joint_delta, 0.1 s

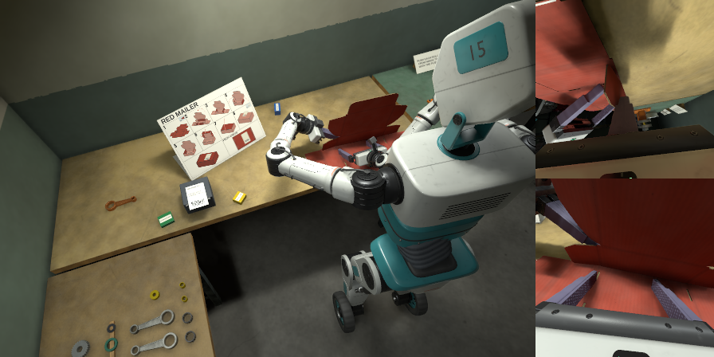R joints 86 -6 -131 102 -159 84 -49, 493 48 818, 85 8 -53, 10 -100 1, 127. L joints 70 43 -88 68 -41 59 -90, 542 117 859, 0 -81 -58, 100 -1 2, 0. Torso joints 355. Base. Camera -380 553 1895, 60 -6 -80, -20 -98 -7

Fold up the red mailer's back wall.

R491498496482524474481501 L493514496536499492513500 T499 B500500500
